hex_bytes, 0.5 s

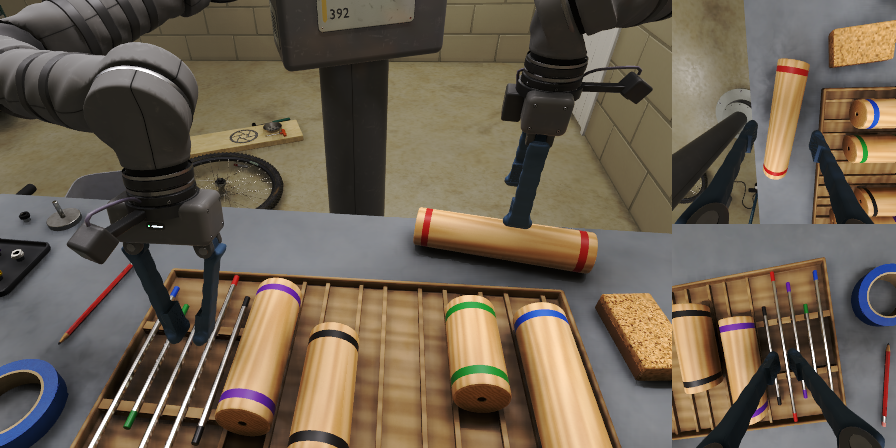R -184 395 307, -3 97 -24, -99 0 12, 13. L 235 363 490, 0 100 0, -31 0 -95, 82. Camera 475, -3 63 77, 100 5 0

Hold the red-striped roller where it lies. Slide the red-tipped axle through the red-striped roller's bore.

7FF805918800800800E52802804966800800800573
